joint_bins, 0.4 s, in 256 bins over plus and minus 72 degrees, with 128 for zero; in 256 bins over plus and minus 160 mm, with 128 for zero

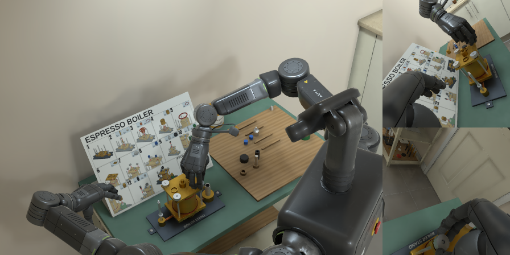R joints 95 39 -105 93 127 -55 -64, 444 -86 156, -1 2 -100, -21 98 3, 16, tips 13 31 124, 24 63 126, 6 62 125, -10 40 61, -21 40 55. L joints 78 22 -44 31 102 -99 -87, 596 194 208, -4 -28 -96, 10 95 -28, 96, tips 15 12 123, 21 -106 124, 4 -106 125, -13 -107 122, -28 -104 102. Torso joints 290. Base. Camera -146 727 1281, 45 -60 -66, -83 -56 -6

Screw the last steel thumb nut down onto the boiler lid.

148 131 101 150 95 166 200 2 128 128 128 128 128 128 128 128 128 128 129 126 128 129 126 128 128 128 128 128 128 128 255 128 128 128 128 128 128 128 128 128 128 128 128 128 128 128 129 128 128 128
